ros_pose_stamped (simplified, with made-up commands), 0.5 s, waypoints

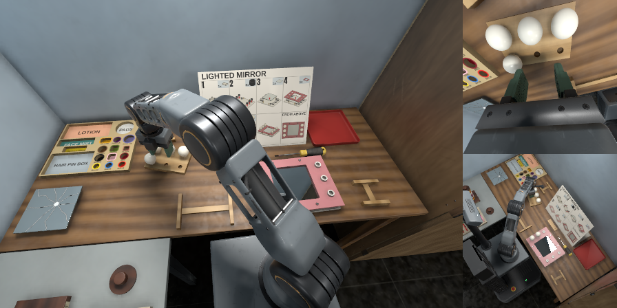R 490 341 884, -1 -1 -100, -29 -96 1, 49. Base. Head -7 53. Camera 14 157 1454, 60 -8 -80, -13 -99 0
pose: {position: {x: 0.4896, y: 0.3407, z: 0.8836}, orientation: {x: 0.989, y: -0.148, z: -0.005, w: 0.006}}
gripper: {position: 0.0487}
base: {forward: 0.0000, left: 0.0000, turn_left: 0.000}
head: {pan: -0.130, tilt: 0.923}

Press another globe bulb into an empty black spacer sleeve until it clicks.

pose: {position: {x: 0.5074, y: 0.4002, z: 0.8604}, orientation: {x: 0.989, y: -0.150, z: -0.004, w: 0.002}}
